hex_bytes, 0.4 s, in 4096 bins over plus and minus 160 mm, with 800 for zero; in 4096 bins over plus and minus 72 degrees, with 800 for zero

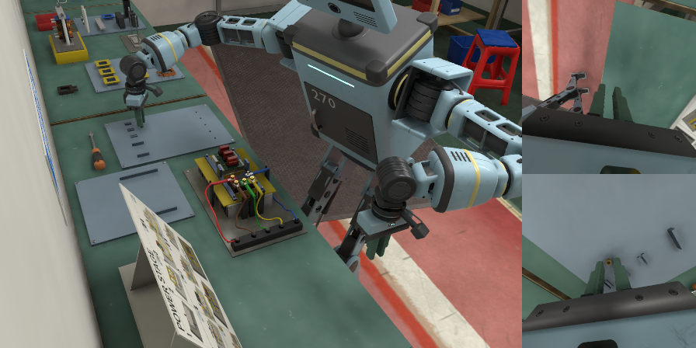R -405 885 1447, 0 100 1, -5 1 -100, 18. L 285 767 721, -1 100 0, -91 -1 -41, 15. Base. Camera 911, 2 61 79, 100 -3 0

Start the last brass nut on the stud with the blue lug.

7FC80084D8018067F6D64800800800800800800DD4800800800
